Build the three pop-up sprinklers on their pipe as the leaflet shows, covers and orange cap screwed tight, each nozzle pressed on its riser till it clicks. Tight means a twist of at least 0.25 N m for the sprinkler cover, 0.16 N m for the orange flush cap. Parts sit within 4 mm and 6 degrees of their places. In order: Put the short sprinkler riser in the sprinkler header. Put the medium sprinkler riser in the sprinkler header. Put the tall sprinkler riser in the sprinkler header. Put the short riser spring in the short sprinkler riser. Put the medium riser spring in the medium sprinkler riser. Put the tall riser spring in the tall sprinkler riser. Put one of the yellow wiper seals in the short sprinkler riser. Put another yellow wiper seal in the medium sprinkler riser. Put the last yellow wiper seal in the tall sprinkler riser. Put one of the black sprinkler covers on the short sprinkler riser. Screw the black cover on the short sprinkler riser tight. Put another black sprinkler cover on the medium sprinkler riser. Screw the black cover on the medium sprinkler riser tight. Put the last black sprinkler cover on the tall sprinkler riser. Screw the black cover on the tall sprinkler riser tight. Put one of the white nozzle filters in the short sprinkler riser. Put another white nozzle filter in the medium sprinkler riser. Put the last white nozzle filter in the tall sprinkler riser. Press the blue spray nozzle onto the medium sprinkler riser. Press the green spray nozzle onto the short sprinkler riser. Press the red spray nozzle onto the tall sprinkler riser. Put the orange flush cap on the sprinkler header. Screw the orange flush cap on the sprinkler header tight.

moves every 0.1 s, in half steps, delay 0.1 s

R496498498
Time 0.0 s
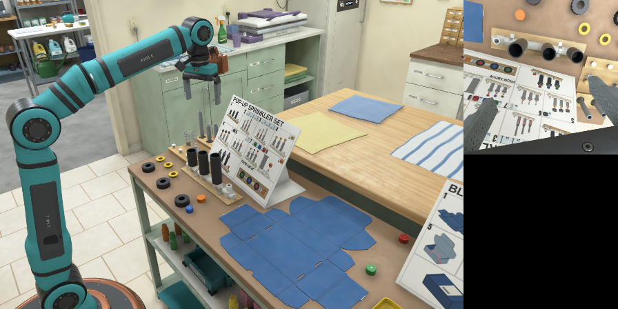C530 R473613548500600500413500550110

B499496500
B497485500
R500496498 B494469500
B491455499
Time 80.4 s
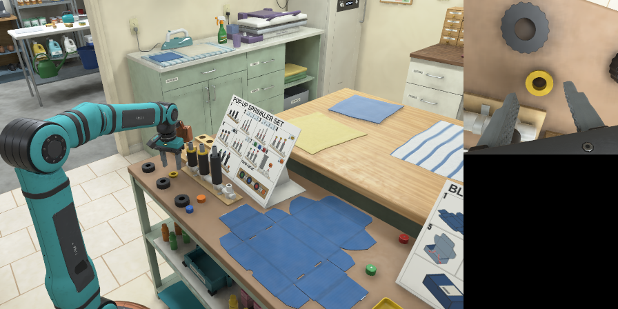C530 R435686561500600500409500541054

R500536496
R500534496
R500530498
R500524498
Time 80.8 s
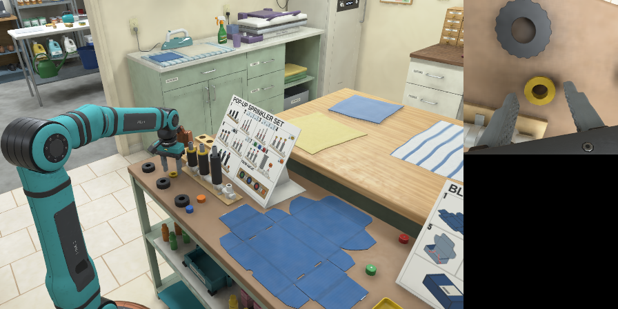C530 R435692561500600500409500541054

hold
hold
hold
hold
R500498498500500500482
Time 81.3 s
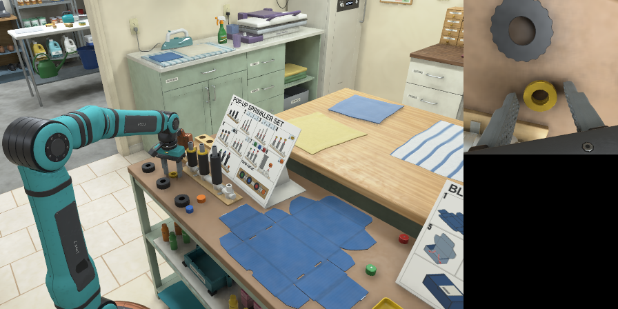C530 R435695561500600500409500541054

hold
hold
R498498500500500500497
R500498500500500500490
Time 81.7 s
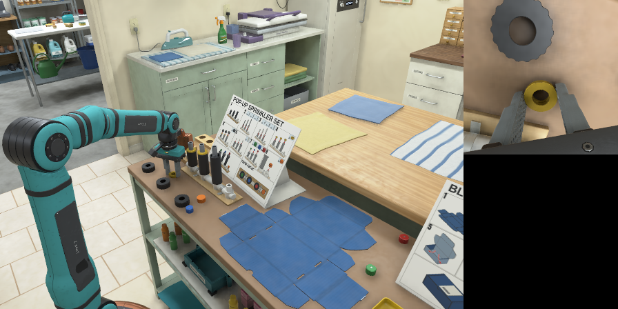C530 R435695561500600500409500541036

hold
R500500498500500500505
hold
hold
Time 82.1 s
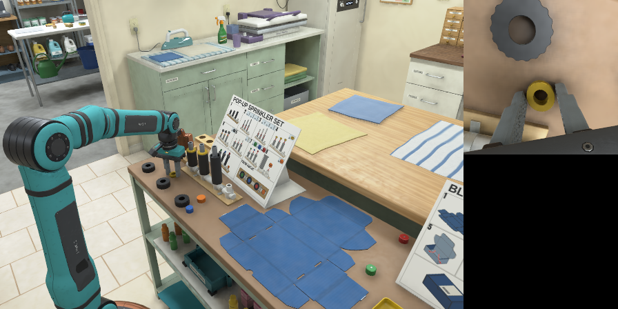C530 R435695561500600500409500541036

hold
hold
hold
R500496498500500500507
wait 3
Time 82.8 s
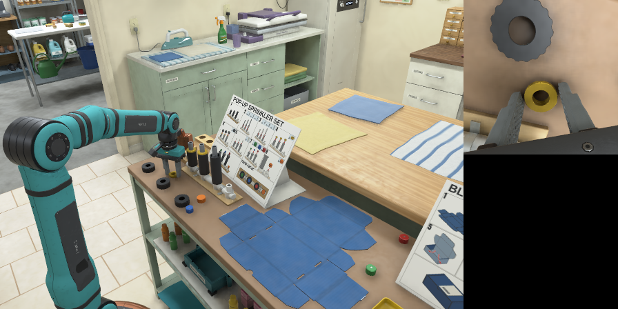C530 R435695561500600500409500541043

hold
hold
R500498498500500500493
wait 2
R498498500500500500497
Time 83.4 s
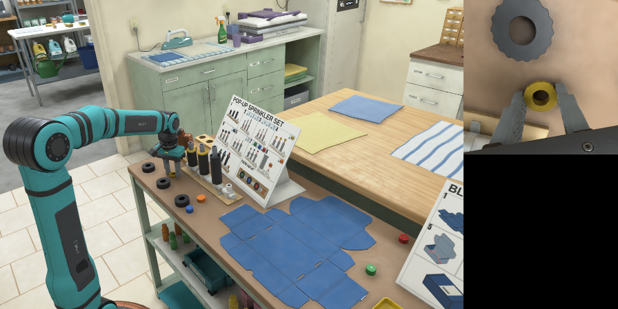C530 R435695561500600500409500541036

R498498500500500500490
hold
R500498498500500500505
hold
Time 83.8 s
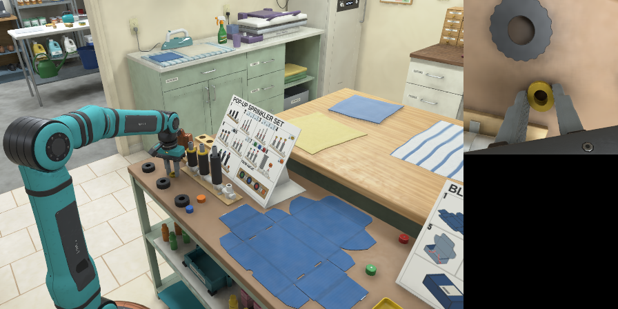C530 R435695561500600500409500541030

hold
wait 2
R500498498502500500508
hold
hold
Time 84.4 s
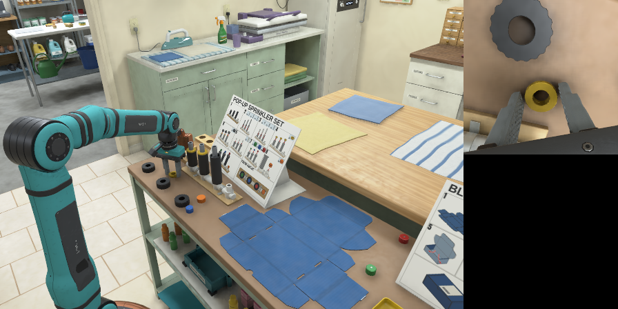C530 R435695561500600500409500541043

hold
hold
hold
R500498498500500500493
hold
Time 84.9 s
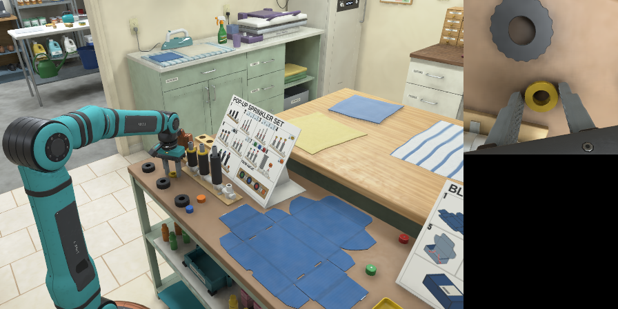C530 R435695561500600501409499541040

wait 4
R498498498500500498497
hold
hold
R500498498
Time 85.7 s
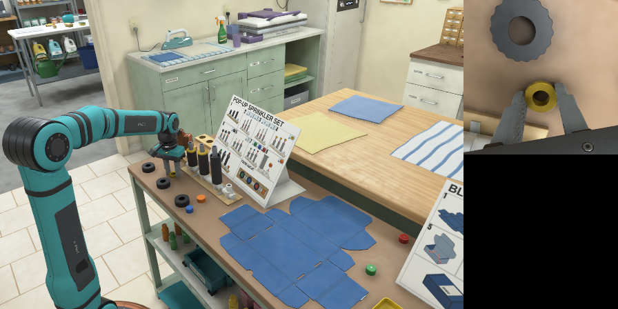C530 R435695561500600500409500541034

hold
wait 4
R500478500
R500456498500502500500
R502424498500506500500
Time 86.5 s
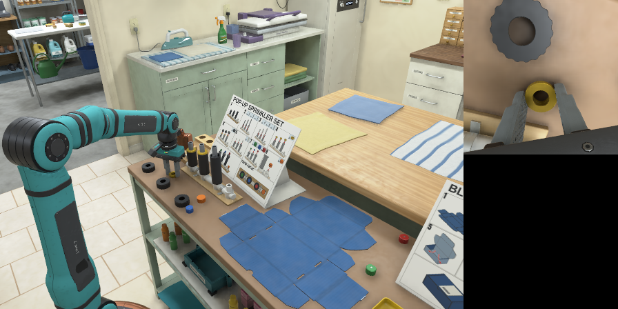C530 R435695561500600500409500541034

R505404494500510500500
R511388493500514500500
R519382486500516500500
R529380482500520500500
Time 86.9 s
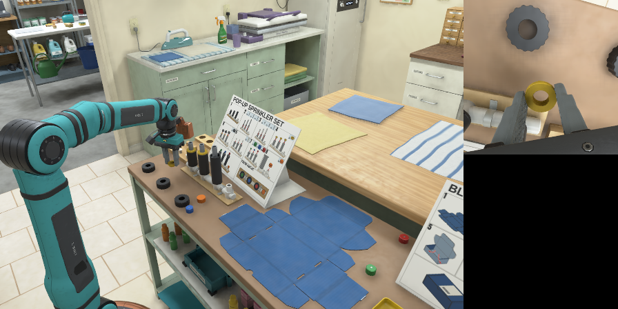C530 R436679560500600500411500546034

R538382475500522500500
R550388470500524500500
R559398463500524500500
R571408456498524500500
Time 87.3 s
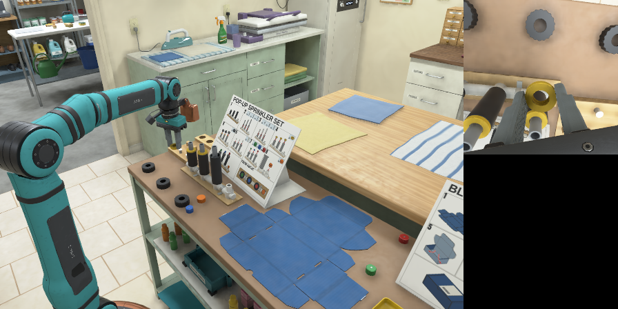C530 R442659556500600501418500557034

R578418451498524500500
R588432446498522500500
R594444444500522500500
R599460439500520500500
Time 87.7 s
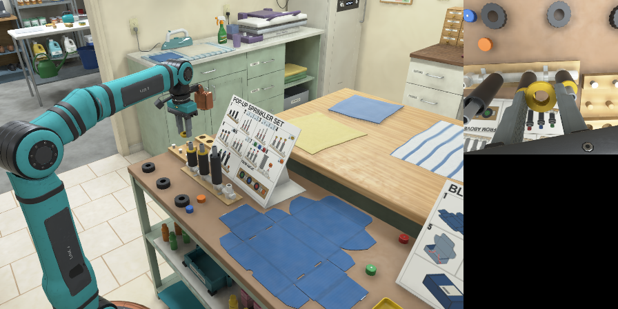C530 R456644549500600500427500568034

R601474437500520498500
R595500440498518498500
R582522449498514498500
R555538465
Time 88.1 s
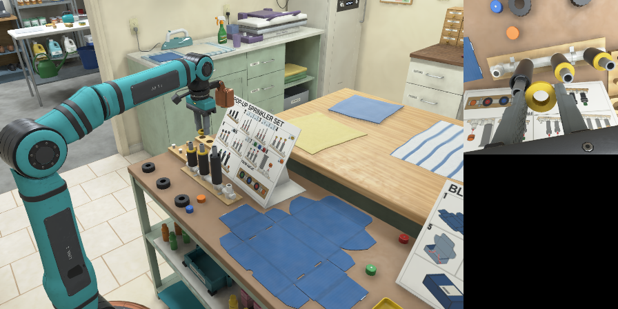C530 R473638538500600501436499577034

R529540482500504498500
R507528493500502498500
hold
hold
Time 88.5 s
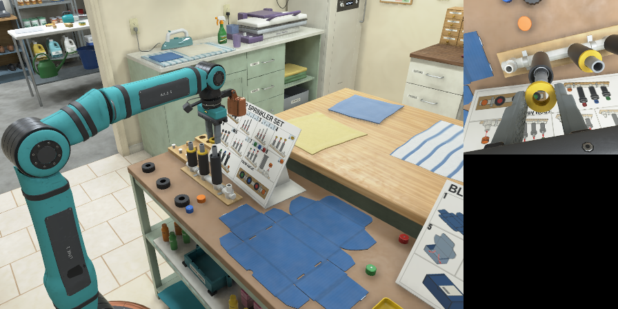C530 R481645534500600500439500580034

hold
hold
R496506498
R496516498
R496520498
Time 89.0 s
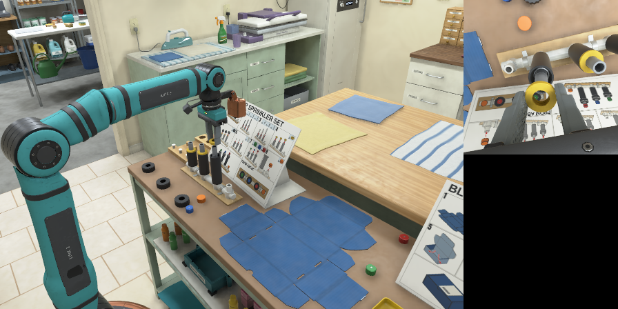C530 R481646534500600500439500580034

R498520498
R498524498
R498530498
R498536498
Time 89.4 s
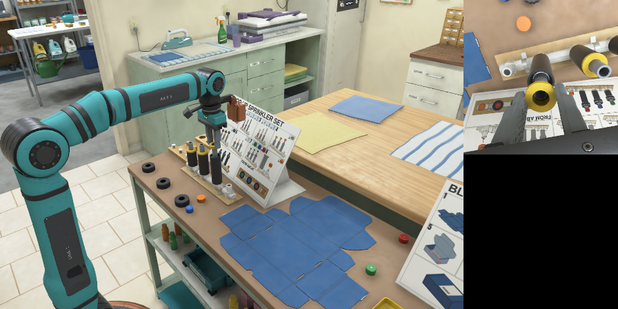C530 R480650534500600500439500580034

R498538500
R498532498
R498524498
hold
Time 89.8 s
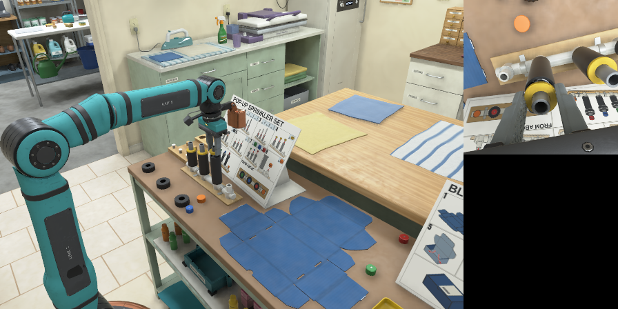C530 R480657534500600500439500580034

R498504498
hold
hold
R498498500500500500535
hold
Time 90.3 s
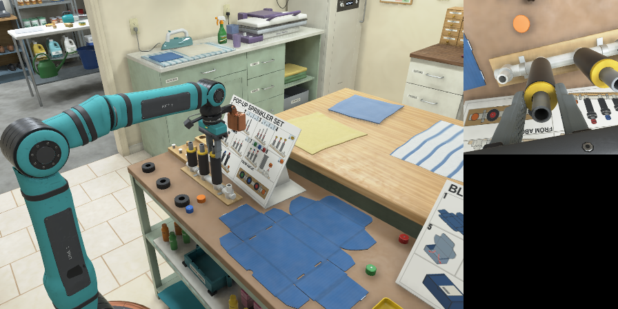C530 R480659534500600500439500580035

hold
hold
R500488498
R500472498
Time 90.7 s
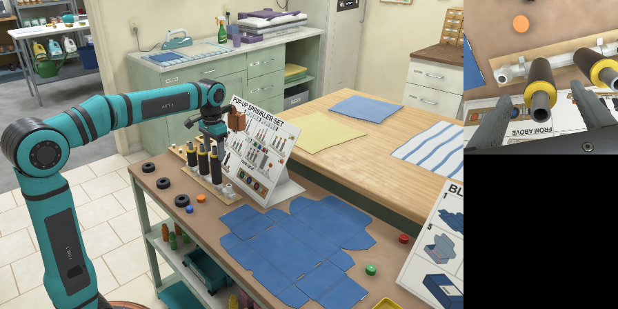C530 R480659534500600500439500580070

R498450498
R496432498
R474428504500494500500
R437440511500486500500
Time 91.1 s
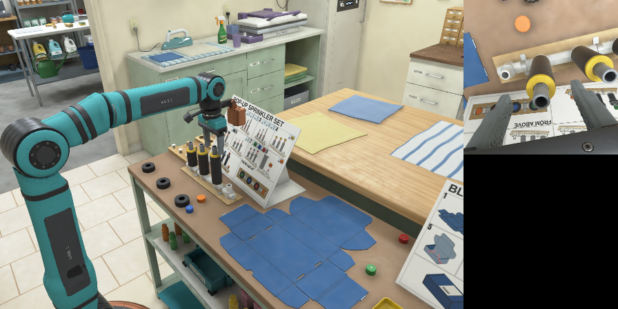C530 R480652534500600500439500580070

R399468521500478500500
R378500524500472500500
R374528525500470500500
R376546525500466502500
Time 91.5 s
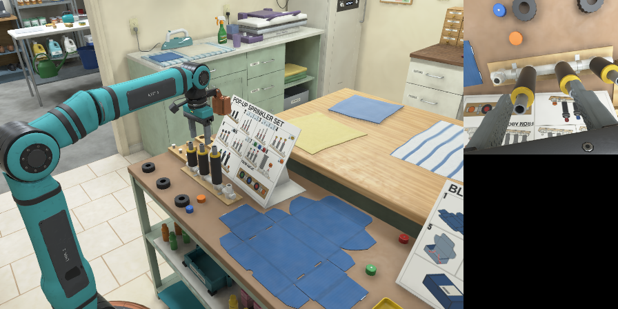C530 R469645536500600500433500574070

R381560522500464502500
R385570522502462502500
R393582521502464500500
R403592518502466502500
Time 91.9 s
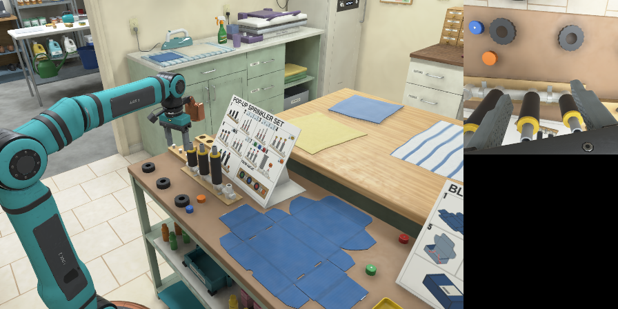C530 R445655541500600499417501556070

R419602515500468502500
R439610511500472502500
R458600508500478500500
R478580502502486500500
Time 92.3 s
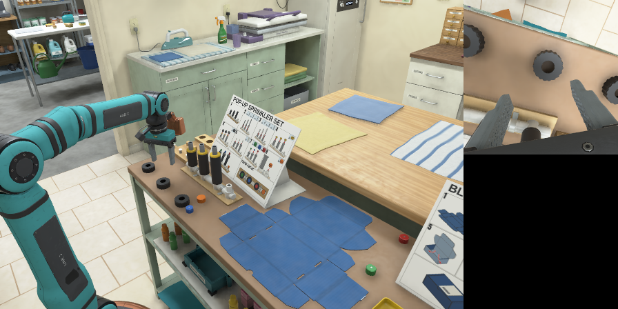C530 R430672544500600500407501538070

R490550499
R496524498
hold
hold
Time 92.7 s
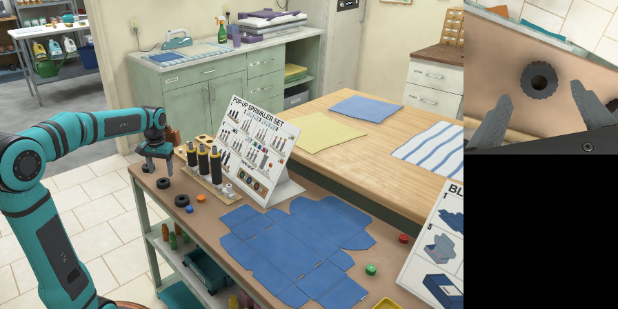C530 R427683545501600500405500532070

R500498498
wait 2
R502514496
R501528494
R501540494
R502536496500498500500
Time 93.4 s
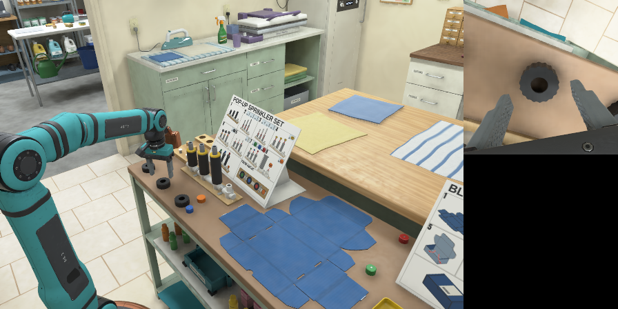C530 R427686544500600500405500532070

R500532498
R500526498
R500516498
R500506498
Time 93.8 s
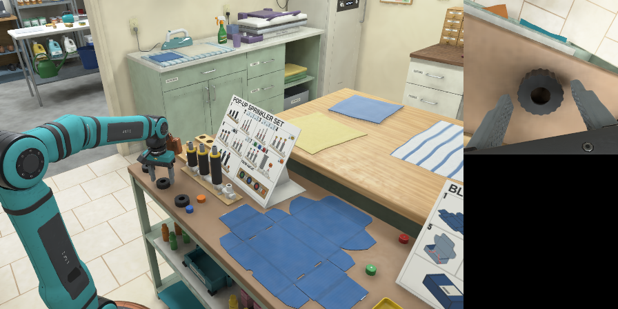C530 R427692544500600500405500531070

hold
hold
R500498498500500500471
hold
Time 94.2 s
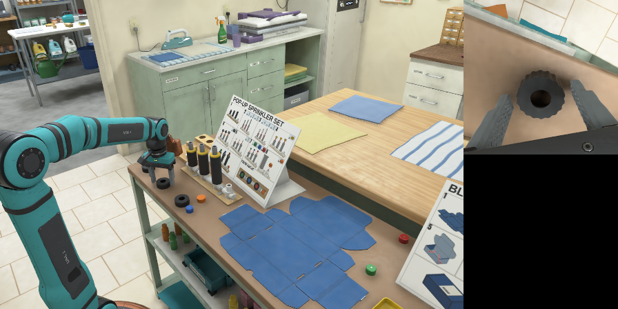C530 R428693544500600500405500531070

hold
hold
R498496500
R498480500500498500500
R500460500500490500500
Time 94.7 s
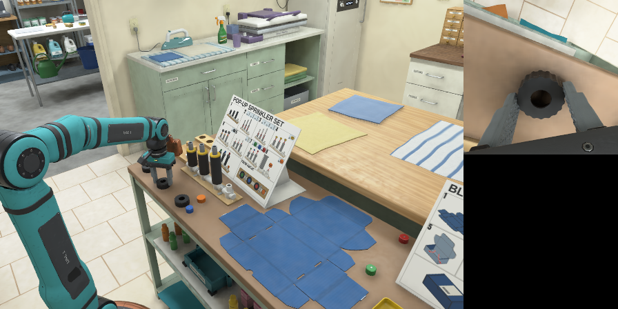C530 R428693544500600500405500531053

R502432500500468500500
R504414502500444500500
R508406505500424500500
R513408509500412500500
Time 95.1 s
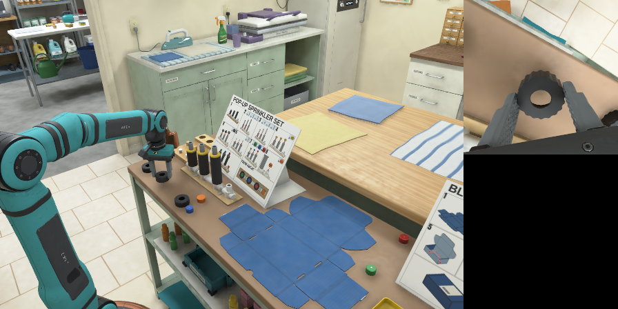C530 R428684545500600500401500515053

R517414515500408502500
R522422518500406500500
R526428522500406500500
R530434526500404500500
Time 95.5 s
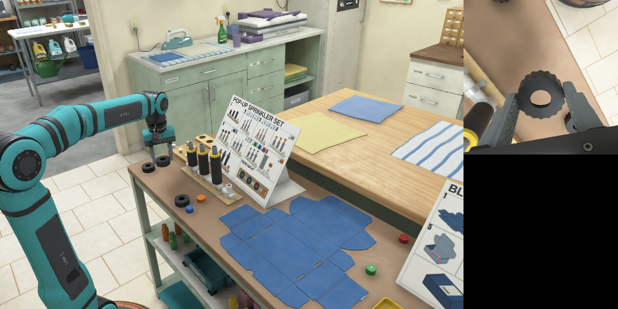C530 R431668547500600500408500461053

R537440529498404500500
R541448533498404500500
R545454536500406500500
R550458540500406500500
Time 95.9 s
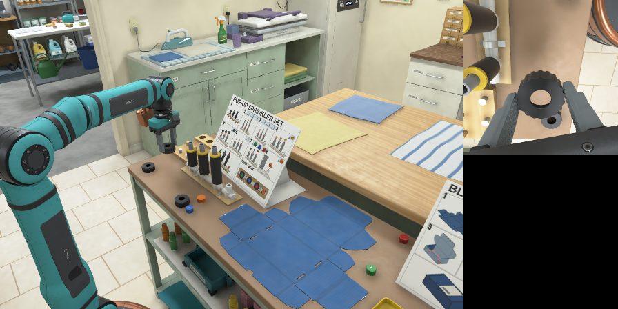C530 R437658552500600500446500416053

R556464547500406500500
R563474551500406498500
R565492553500412498500
R560510549500422498500
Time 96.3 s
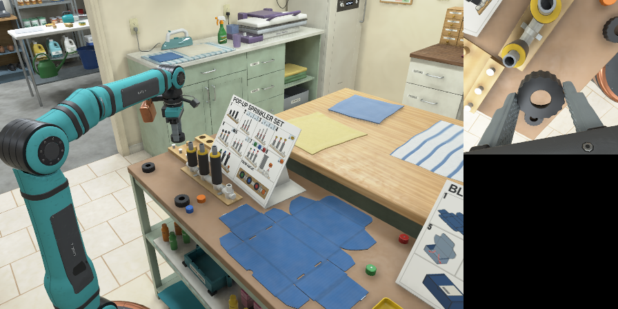C530 R446651561499600500502500400053

R543526534500444500500
R522532518500466500500
R504522504
hold
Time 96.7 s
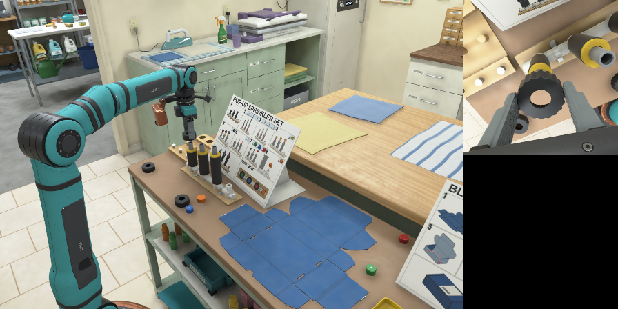C530 R455655568500600500539500408053

R498500498
hold
hold
R500508498
R500516498
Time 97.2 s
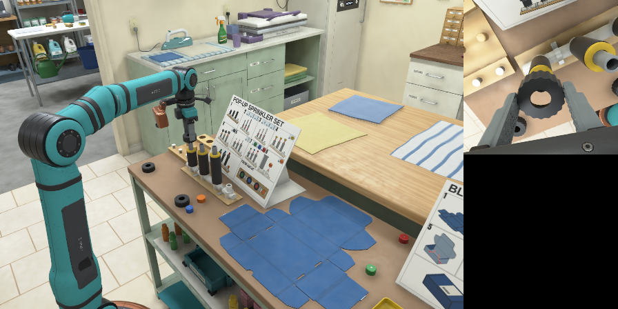C530 R455656568500600500541500409053

R500522498
R498520500
R498522498
R498530498
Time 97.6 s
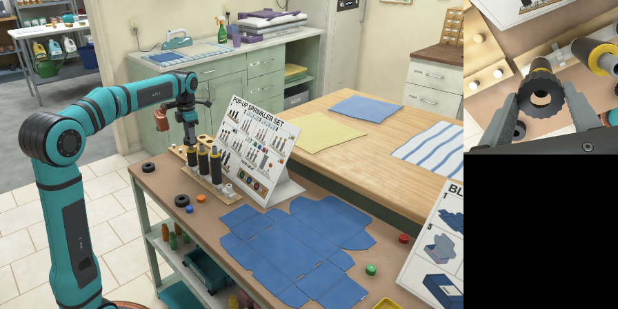C530 R455660568500600500541500409053

R500536498
R500540500
R500534498
R500526498
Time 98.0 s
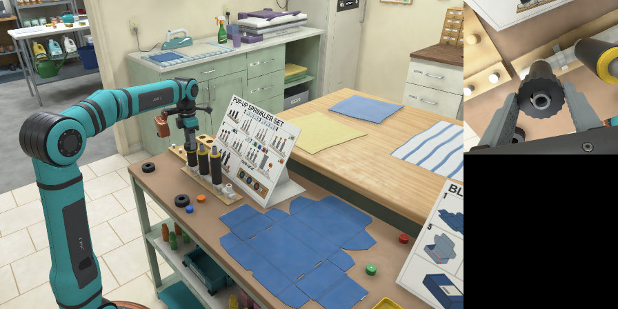C530 R455667568500600500541500409053

hold
hold
hold
R498504498500544500500
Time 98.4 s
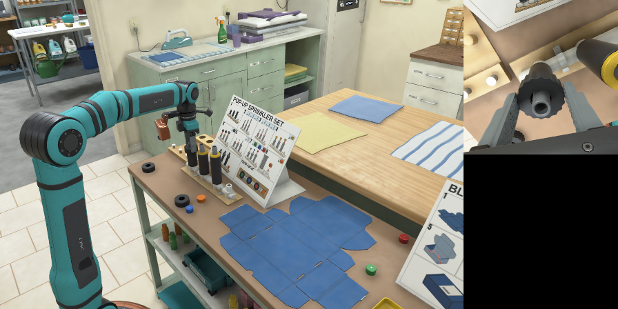C530 R455669568500600500541500409053

R498504498500588500500
R498504498500622500500
R498504498500630500500
R498504498500632500500
